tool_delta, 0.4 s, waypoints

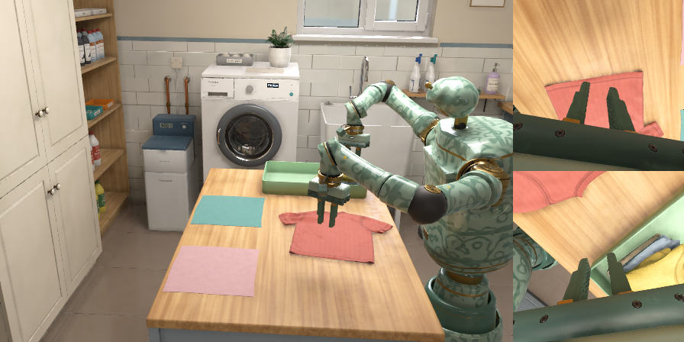R 374 626 1706, -1 99 -14, -82 7 56, 25. L 212 631 1242, -1 100 1, -82 -2 57, 26. Base. Camera 778, 0 36 93, 100 -1 0

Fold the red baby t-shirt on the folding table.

R500500500500500500500 L499501500500500500500 B502517500
